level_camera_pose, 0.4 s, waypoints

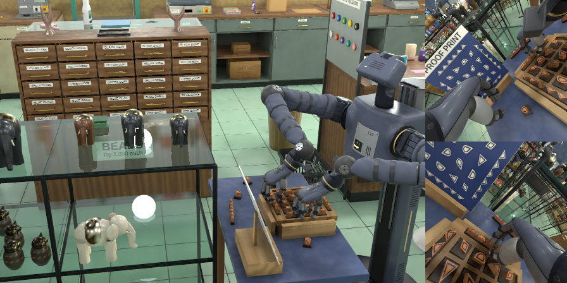R 228 961 1625, -3 100 0, -98 -3 -18, 10, tips 15 33 124, 23 58 125, 6 59 125, -10 43 57, -22 42 51. L 316 903 1426, 0 100 0, 99 0 -16, 20, tips 15 -29 124, 24 -64 125, 7 -64 125, -10 -40 66, -21 -40 59. Camera 1828, 0 41 91, 100 0 0
R557740656497600500402497482010t500500500i500500500m500500500r500500500l500500500 L579726606500600500599500484020t500500500i500500500m500500500r500500500l500500500

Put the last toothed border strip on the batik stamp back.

R555733665497600500402497482021t500495500i500507501m500506500r500496505l500499504 L569721616500600500599500485020l499500499
